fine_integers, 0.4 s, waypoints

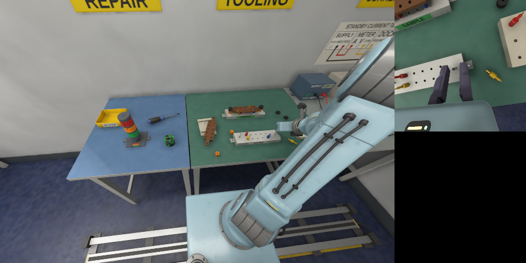R 416 -305 92, 65 -4 -76, -7 -100 0, 20. Base. Camera 16 178 585, 64 -6 -77, -10 -100 0
41618,-30482,9159,29254,-1007,10851,1973,0,0,0

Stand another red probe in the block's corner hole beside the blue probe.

43674,-39881,9078,28673,-2900,10616,2186,-3,-52,0
